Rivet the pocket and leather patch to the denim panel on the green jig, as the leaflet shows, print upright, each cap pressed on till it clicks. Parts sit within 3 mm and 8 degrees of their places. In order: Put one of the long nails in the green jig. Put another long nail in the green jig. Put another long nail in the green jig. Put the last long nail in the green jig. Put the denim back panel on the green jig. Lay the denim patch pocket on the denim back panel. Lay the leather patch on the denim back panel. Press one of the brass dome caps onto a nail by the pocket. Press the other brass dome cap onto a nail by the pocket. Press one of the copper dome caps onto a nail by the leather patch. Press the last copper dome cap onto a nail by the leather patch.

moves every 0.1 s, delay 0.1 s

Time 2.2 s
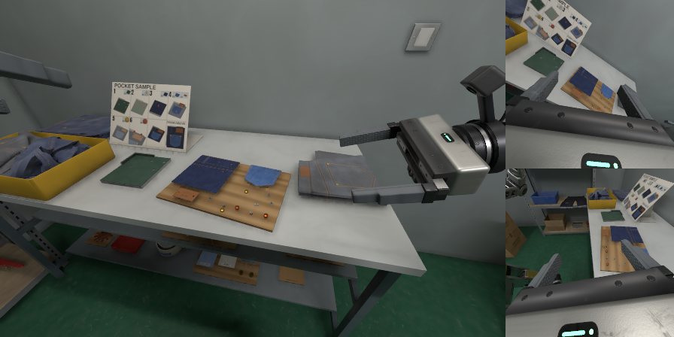C534 R538543311409534524517479596110e612580259 L424518320515538591595470497110e374547237

hold
R500498500 L500498500
R500492500e500493500 L500492500e500493500
R500485500e500485499 L500485500e500485499
R500480500e500479500 L500479500e500479500
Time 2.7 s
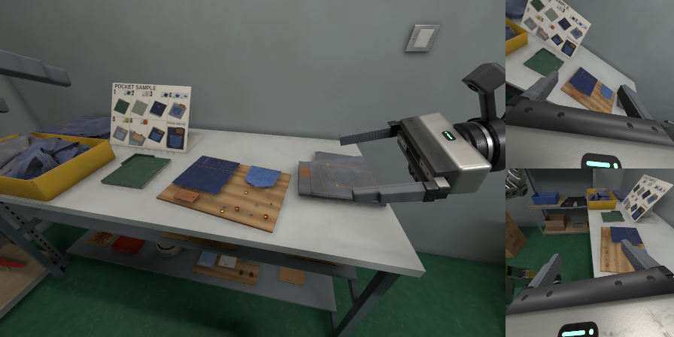C534 R538543311409534524517479596110e613581260 L424518320515538591595469497110e374548238

R500475500e502476502 L500475500e501478504
R500475500e501476502 L500476500e501478504
R500477500e500478501 L500478500e500478501
R500479500e500480500 L500479500e500478499
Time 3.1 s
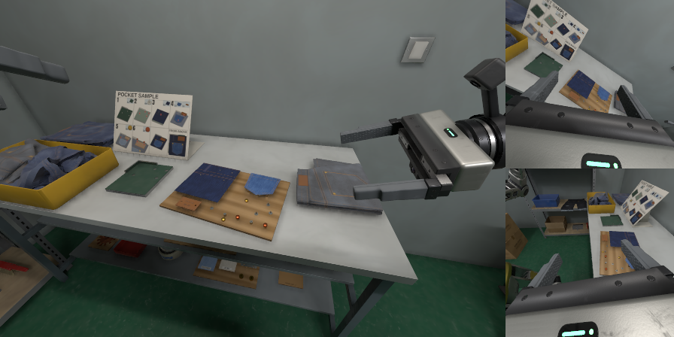C534 R538542311409534524517479596110e613580260 L424517320515538591595470497110e374548239

R500479500e500479500 L500479500e500479500
R500479500e500479500 L500479500e500479500
R500480500e500480500 L500479500e500479500
R500481500e500481499 L500481500e500480499
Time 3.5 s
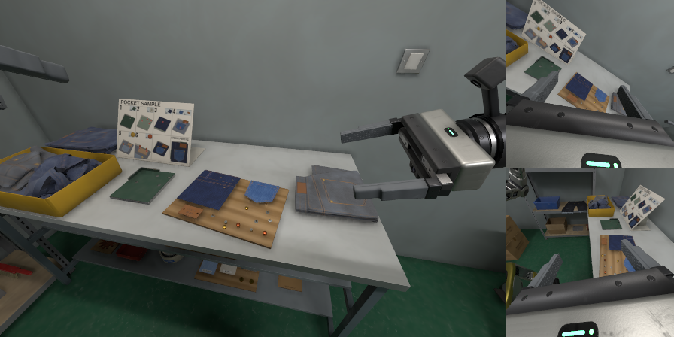C534 R538541311409534524517479596110e613580260 L424517320515538591595470497110e374547239

R500481500e500481499 L500481500e500480499
R500483500e499483498 L500483500e500481498
R500489500e497487496 L500489500e499485495
L500496500e499492495
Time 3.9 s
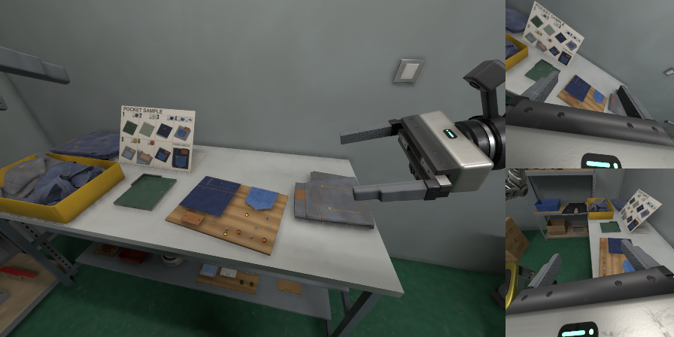C534 R538542311409534524517479596110e613580260 L424518320515538591595470497110e374547238

R500499500 L500499500
hold
hold
hold
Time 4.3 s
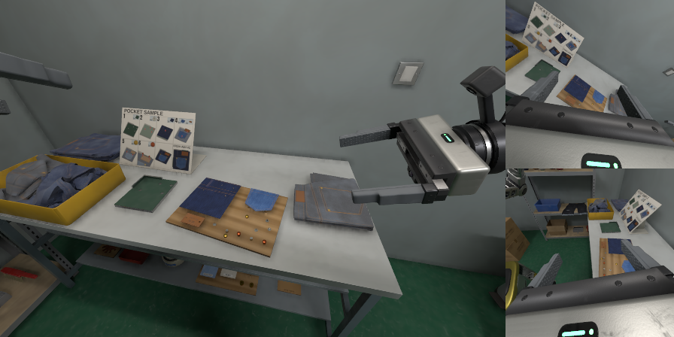C534 R538543311409534524517479596110e612580259 L424519320515538591595470497110e374547237

B500500501
B500500506
B500500514
B500500525
R499500500 L499500499 B500500535
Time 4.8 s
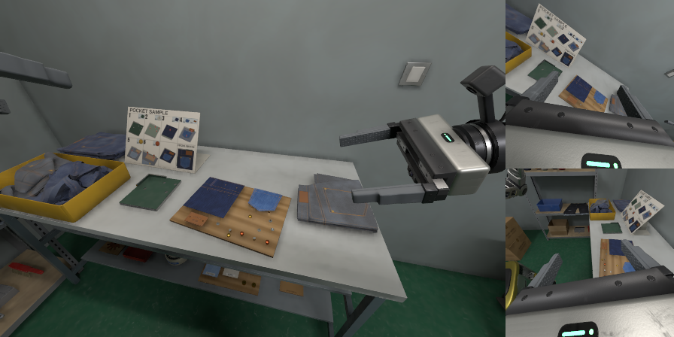C534 R538543311409534524517479596110e613580258 L424518320515538591595470497110e374547238

B500500543
B500500551
B500500559
R499500500 L499500500 B500500565
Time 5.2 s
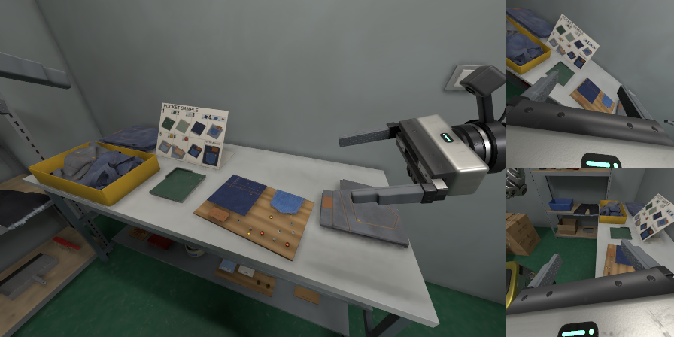C534 R537543311409534524517479596110e613580257 L424518319515538591595470497110e374547240

B500500570
B500500574
L500500499 B500500577
B500500578
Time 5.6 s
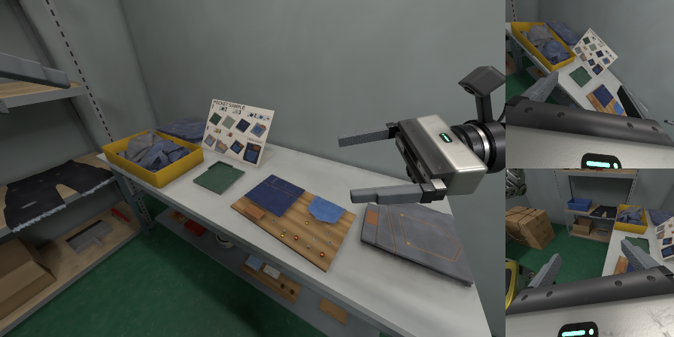C534 R537543311409534524517479596110e614580256 L424518319515538591595470497110e374547240

B500500579
B500500578
B500500576
B500500572
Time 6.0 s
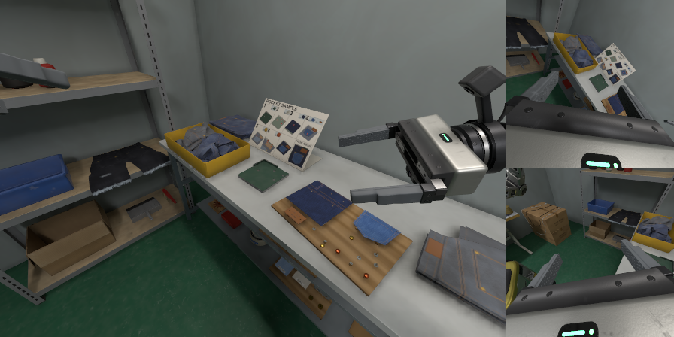C534 R537543311409534524517479596110e614580256 L424518319515538591595469497110e374547240

B500500568
B500500562
B500500555
B500500548
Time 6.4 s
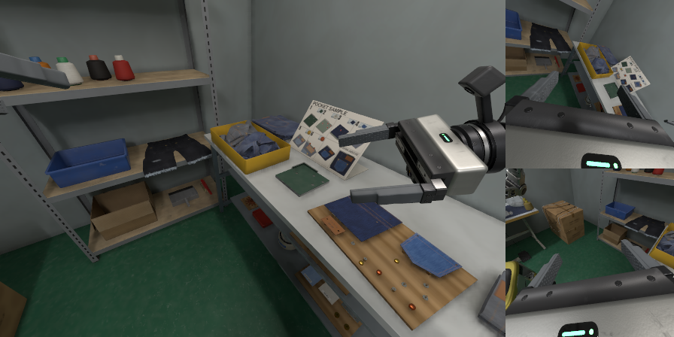C534 R537543311409534524517479596110e613580257 L424519319515538591595469497110e374547239

R501500500 L501500501 B500500540
B500500530
B500500520
B500500511
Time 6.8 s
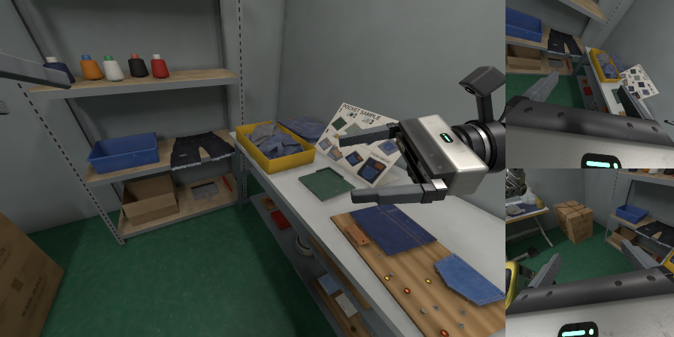C534 R537543311409534524517479596110e613580259 L424519319515538591595469497110e374547238

R501500500 L501499501 B502500503
B508500500
B517500500
B527500500
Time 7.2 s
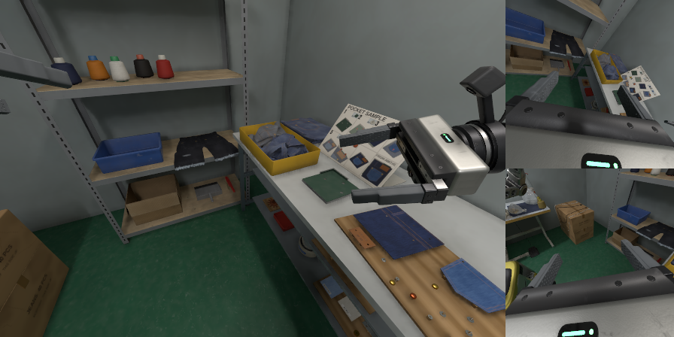C534 R538543311409534524517479596110e612580259 L424518320515538591595470497110e374547237

B535500500
B543500500
B549500500
R500500501 L500501501 B555500500
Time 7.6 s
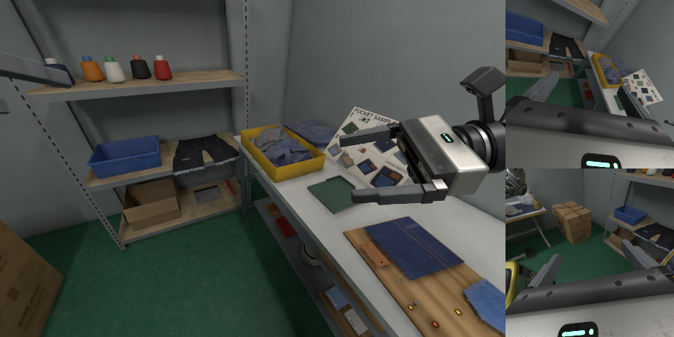C534 R538543311409534524517479596110e613580257 L424518320515538591595470497110e374547235

B560500500
B564500500
B566500500
B568500500
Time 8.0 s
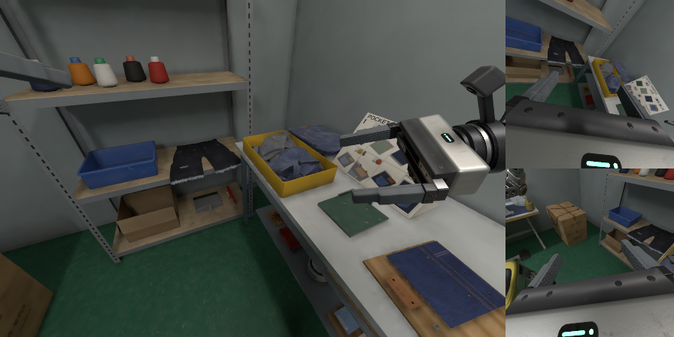C534 R538543311409534524517479596110e613580256 L424518320515538591595470497110e375547234

B568500500
B567500500
B565500500
B561500500
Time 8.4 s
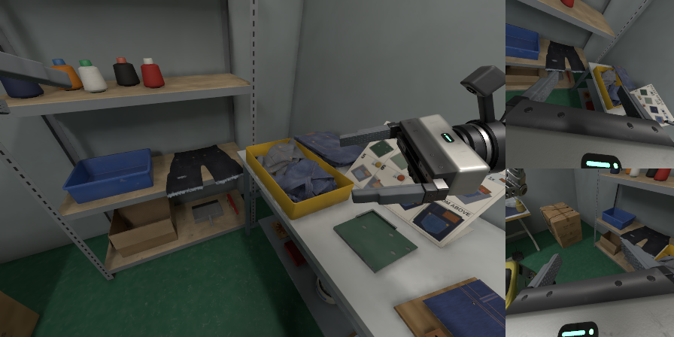C534 R538543311409534524517479596110e613580256 L424519320515538591595470497110e375547233

B556500499
B551500499
B545500500
B537500500
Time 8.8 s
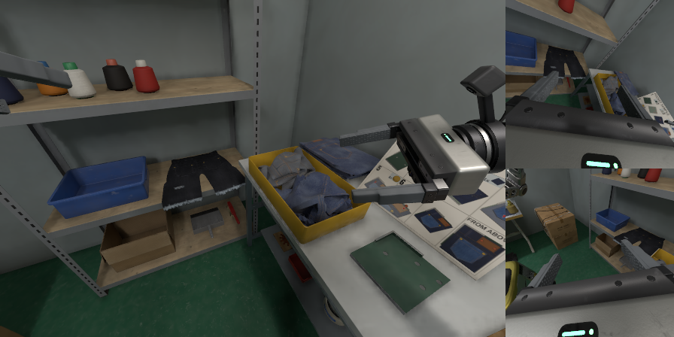C534 R538543311409534524517479596110e613580257 L424519320515538591595470497110e374547235

B529500500
L500499498 B520500500
B511500500
B504500499
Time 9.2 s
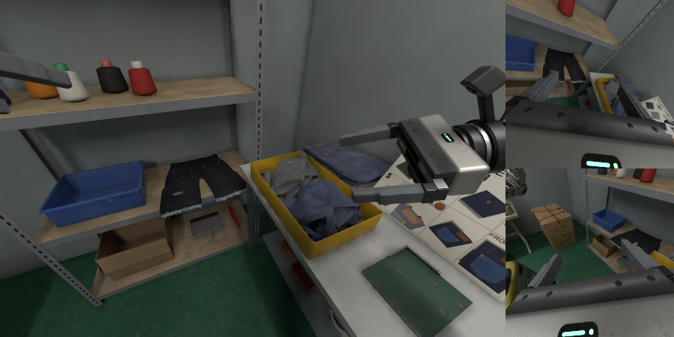C534 R538543311409534524517479596110e613580258 L424519320515538591595470497110e374547236

B500500494
B500500487
B501500478
B501500470
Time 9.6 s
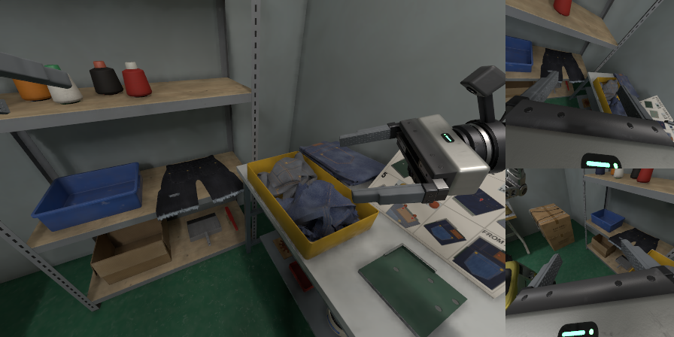C534 R538543311409534524517479596110e612580260 L424518320515538591595470497110e374547236

L501500501 B501500463
R501500499 B501500456
B501500449
B502500443
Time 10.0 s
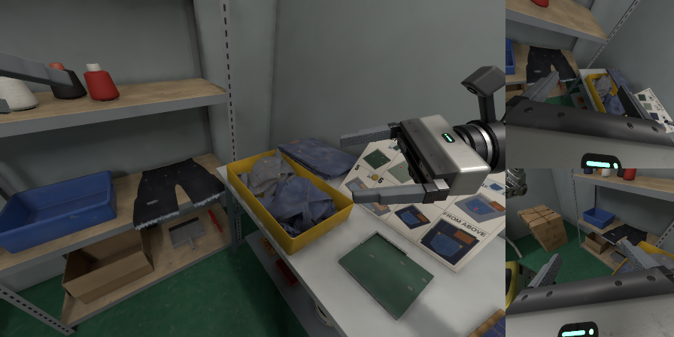C534 R538543311409534524517479596110e612580261 L424518320515538591595469497110e374547235

L501500500 B502500438
B501500433
B501500428
B502500424
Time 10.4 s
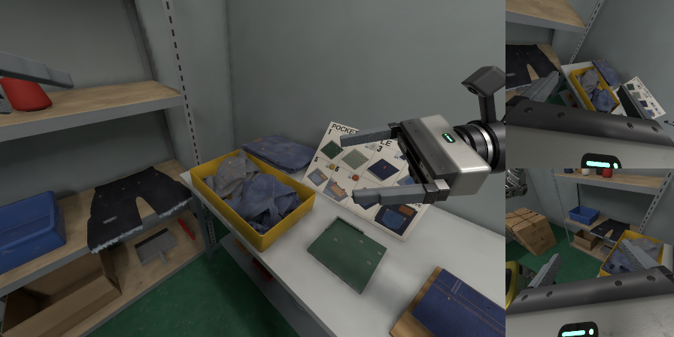C534 R538543311409534524517479596110e611580262 L424519320515538591595469497110e374547234

B502500422
L500500501 B501500421
B501499419
B502499418
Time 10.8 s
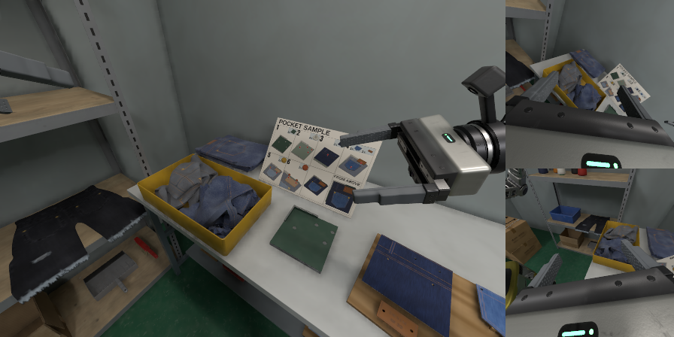C534 R538543311409534524517479596110e611580262 L424518320515538591595469497110e374547234

R501500500 B502500419
B502500421
B501500423
B501500425
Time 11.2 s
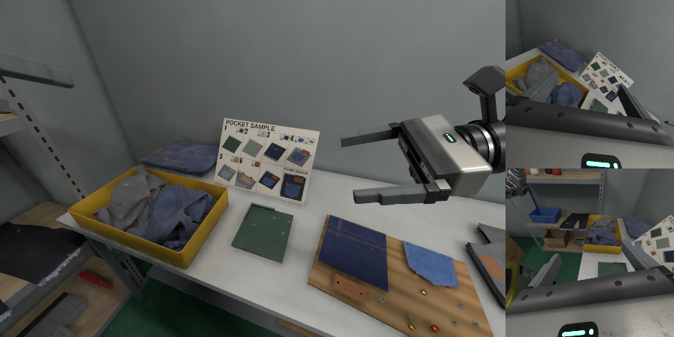C534 R538543311409534524517479596110e611581262 L424518320515538591595469497110e374547234

B501500429
B502500434
B502500439
B501500444
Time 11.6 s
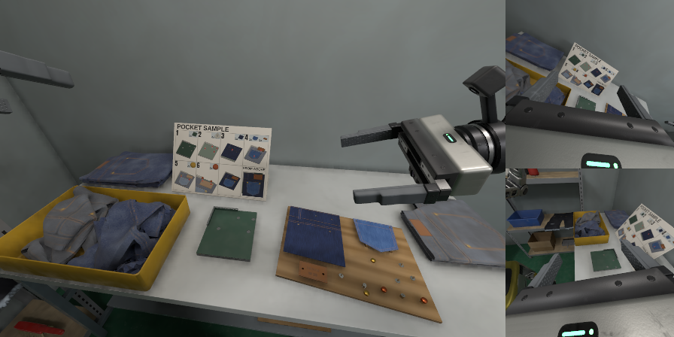C534 R538543311409534524517479596110e611581262 L424518320515538591595470497110e374547235

R499500500 L500500499 B501500450
B501500456
L499500500 B501500464
L499500500 B500500471
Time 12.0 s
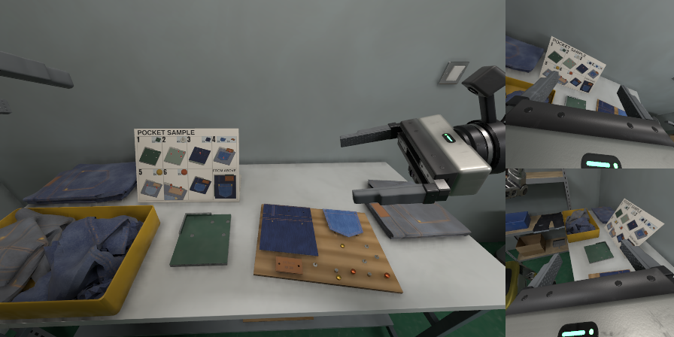C534 R538543311409534524517479596110e612580261 L424518320515538591595470497110e374547236

B500500479
R499500500 B500500487
L499500499
hold
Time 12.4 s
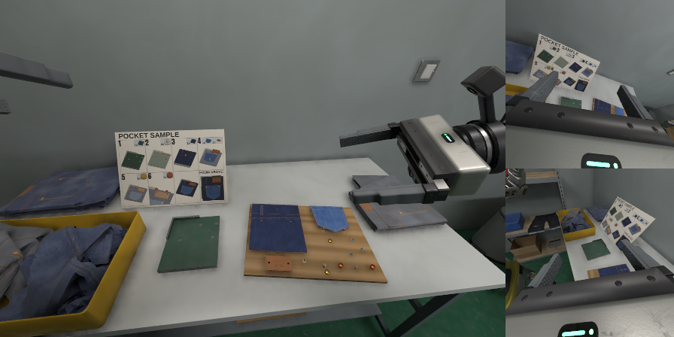C534 R538543311409534524517479596110e612580259 L424518320515538591595470497110e374547237

hold
hold
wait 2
R497499500500499501500
R494496499500498503500e501498501
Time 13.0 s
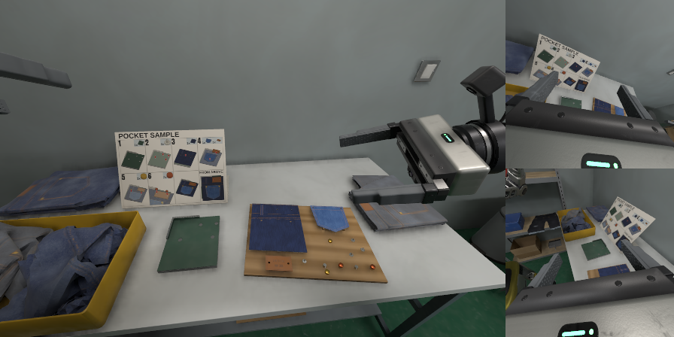C534 R538543311409534524517479596110e612580259 L424518319515538591595470497110e374547237

R490493499500497505500e502496501
R486492499500496506500e502495503
R483489499500496508500e503495504
R481487499500496510500e504494504
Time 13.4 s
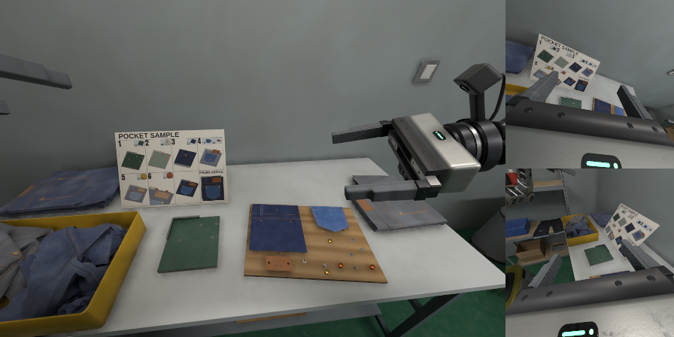C534 R533541311406528520514480597110e613579260 L424519319515538591595470497110e374547237

R480485499499495512500e504493504
R479485501497496514500e504491504
R479485504496498515500e504490505
R481486507494500515500e504490505
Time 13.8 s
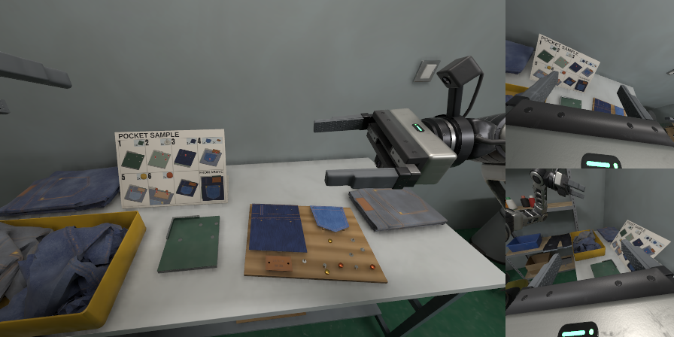C534 R524534311401511513511484598110e615575262 L424518319515538591595470497110e374547237

R483487512492502516500e505488505
R485491517490505515500e505487504
R489497523489508514500e505487503
R494505529487512513500e506486502
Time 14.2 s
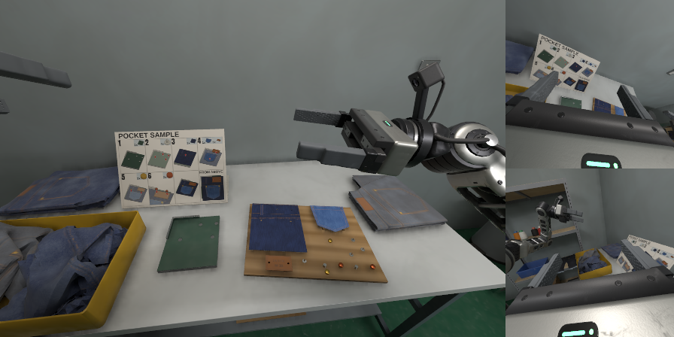C534 R516529316402490516516499599110e617570265 L424518319515538591595470497110e374547237

R499514536485516511500e507485501
R505522540484519508500e507484501
R512533542483522505500
R520543542482524501500
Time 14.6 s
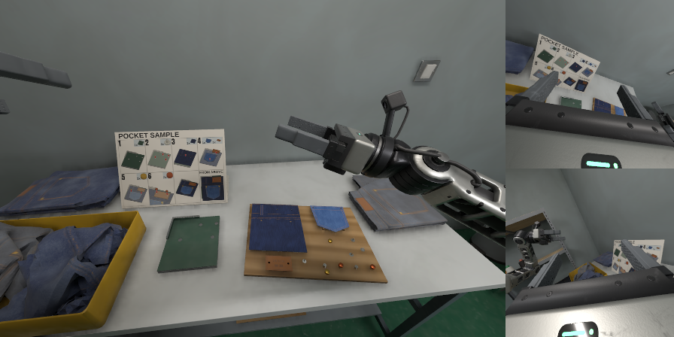C534 R516534331411480541536524590110e620563266 L424518319515538591595470497110e374547237

R528551539482526498500e507482498
R537558534482527495500e505487496
R544565527482528491500e505487496
R551566518482528488500e505485496
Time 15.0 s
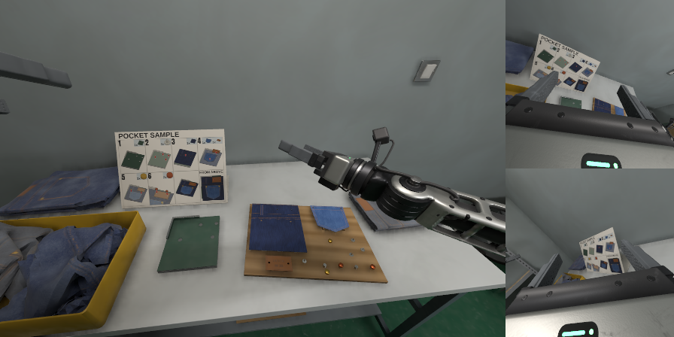C534 R527556348433497575566544561110e622557265 L424518319515538591595470497110e374547237

R556564509483527487500e505485496
R559561501484526485500e505487496
R560556493484524484500e504488496
R559549486485522484500
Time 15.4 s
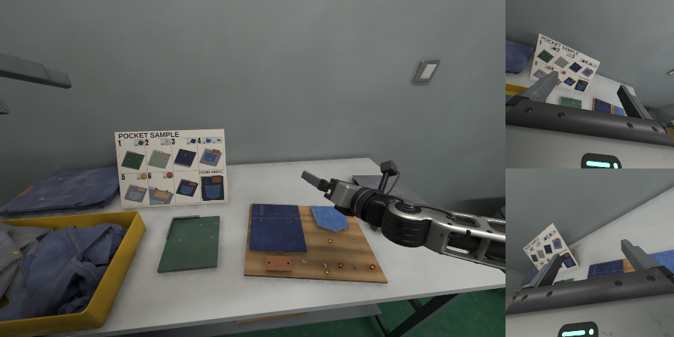C534 R551584353471528592591538517110e625551263 L424518319515538591595470497110e374547237

R556541482486519485500
R550534479487517486500
R543527479489514488500
R535521481491511490500
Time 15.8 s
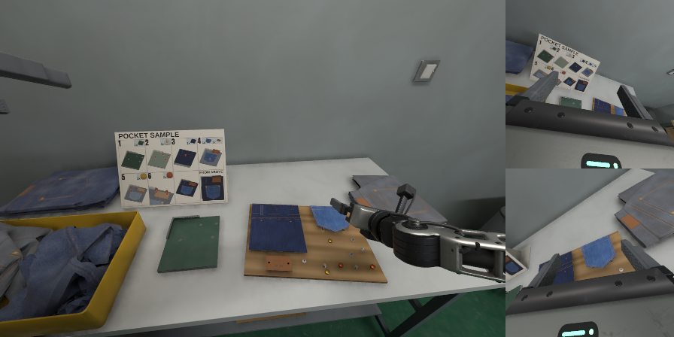C534 R576603345507550586597516482110e626547260 L424518319515538591595470497110e374547237

R527515484493509492500
R519509488495507494500
R511505493497504497500
R503502497499501499500
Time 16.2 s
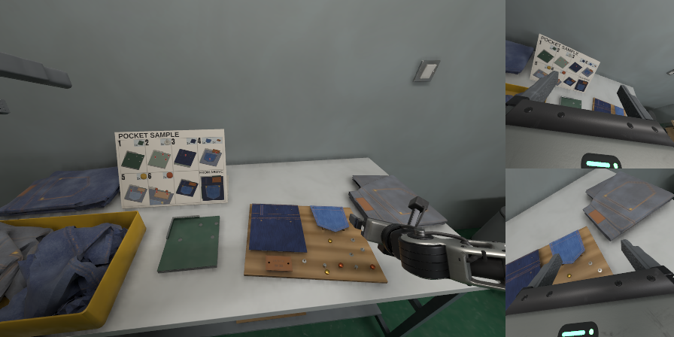C534 R589610338526557578595501468110e627545259 L424518319515538591595470497110e374547237

hold
hold
hold
hold
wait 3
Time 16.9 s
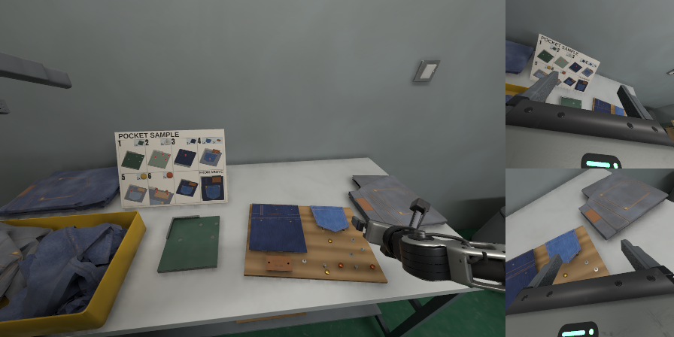C534 R590611337527557577594500467110e627545259 L424518319515538591595470497110e374547237

R498515498496500501460
R497530495491499503460
R496539492488498504460
R496541493488499504460
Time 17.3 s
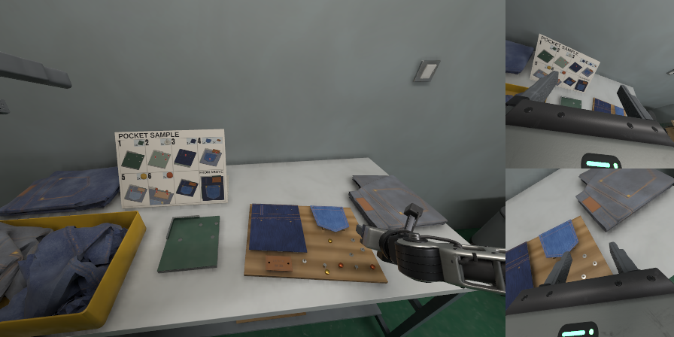C534 R589619336525565572595500468070e626548260 L424518319515538591595470497110e374547237

R498537499491499503460
R501529505495499501480
R502519507
R502512507
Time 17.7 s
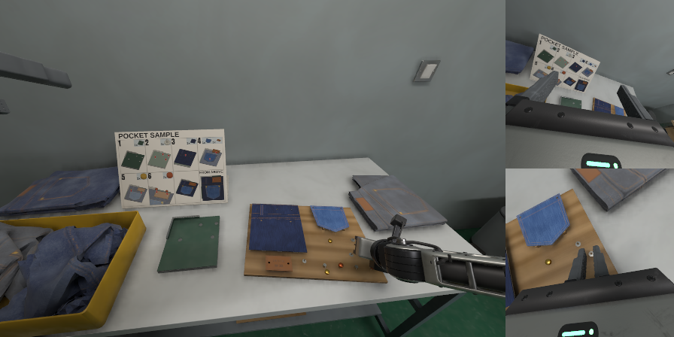C534 R588634336521573565595499469014e624555262 L424518319515538591595470497110e374547237

R501506505
hold
hold
hold
R501499500500500501492
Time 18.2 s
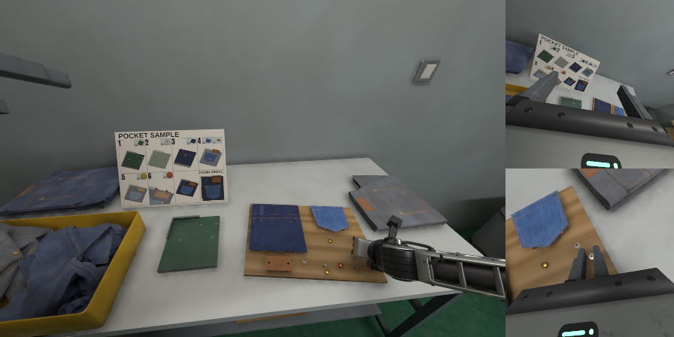C534 R589637338521573565595499469014e623557263 L424518319515538591595470497110e374547237

hold
R500500500
hold
R498492500
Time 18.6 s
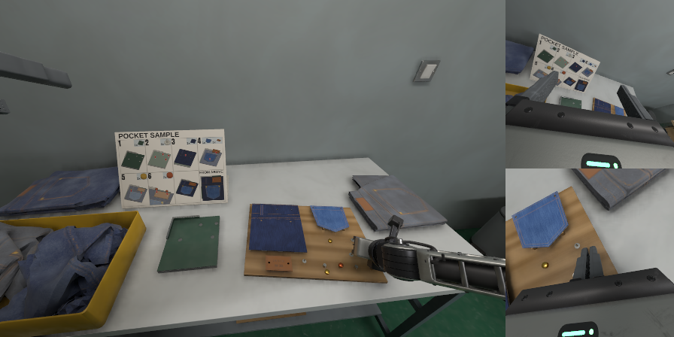C534 R589636338521573565595500469003e623557263 L424518319515538591595470497110e374547237

R495478500
R484473501501497500500
R467481501502491499500
R454490501503487499500
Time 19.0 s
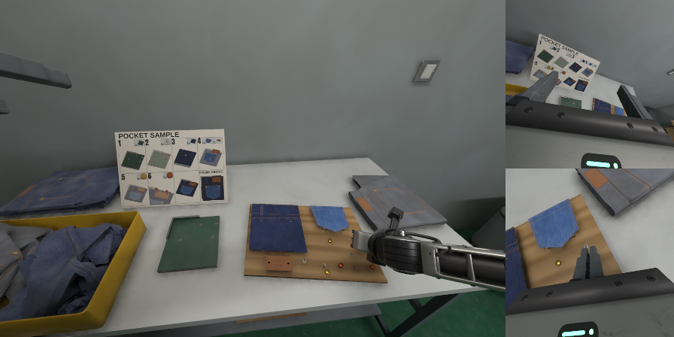C534 R583628338519573566596500473003e624554263 L424518319515538591595470497110e374547237

R447494501503486500500
R445494501503486500500
R444494501503486500500
R444495501503486500500
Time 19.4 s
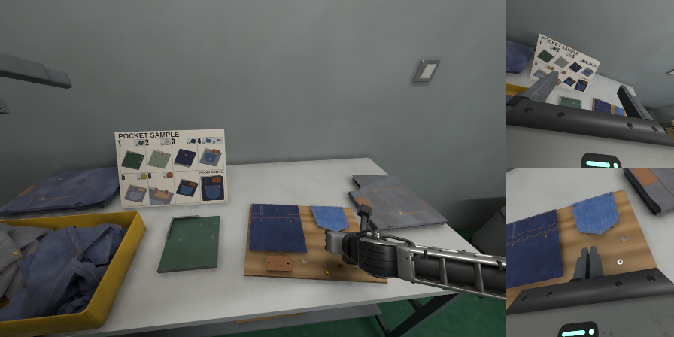C534 R560625339504569572600500494003e620562267 L424518319515538591595470497110e374547237

R445496501503486500500
R444498500503486500500
R444499500503486501500e475519519
R444499500503486501500
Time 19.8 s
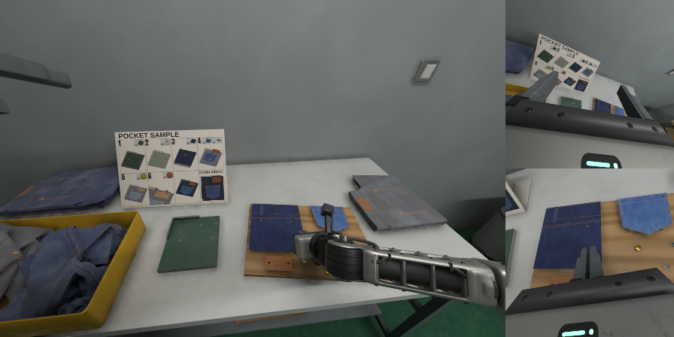C534 R535624339489566574599500515003e610573274 L424518319515538591595470497110e374547237

R445500500503486501500
R445501499502486501500
R444501499502485502500
R444501499503485502500
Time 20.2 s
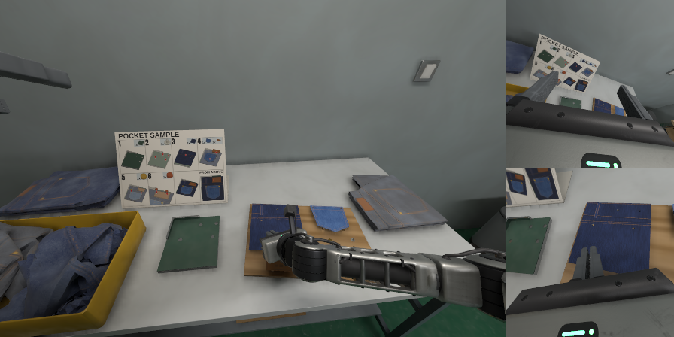C534 R511624339472563572593500536003e598580282 L424518319515538591595470497110e374547237

R445502498503486502500
R447502498503487501500
R452502499502488501500
R460502499502489501500
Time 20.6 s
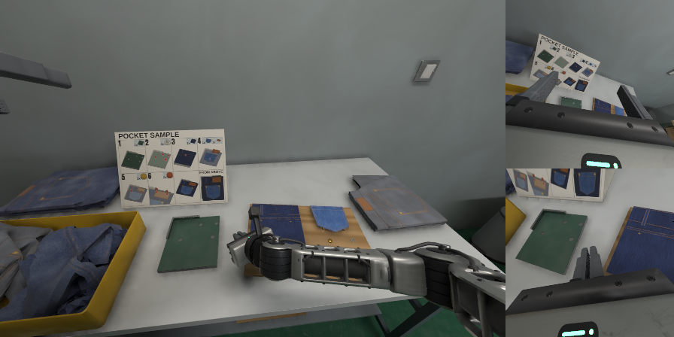C534 R487624338456559568584500554003e583585289 L424518319515538591595470497110e374547237

R468502499501491501500
R479501499501495501500
R491500500
hold
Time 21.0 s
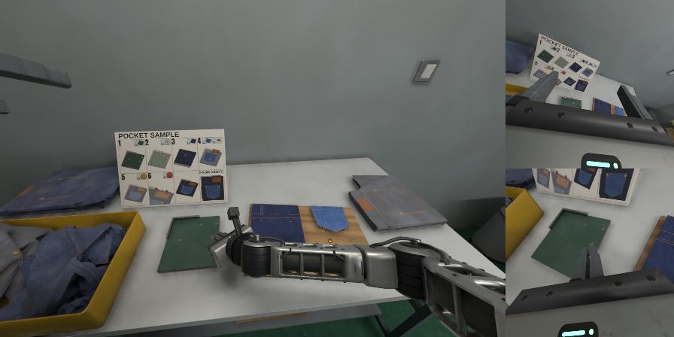C534 R474625338449557564578500563003e574586292 L424518319515538591595470497110e374547237

hold
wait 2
R501500499
R501501499
hold
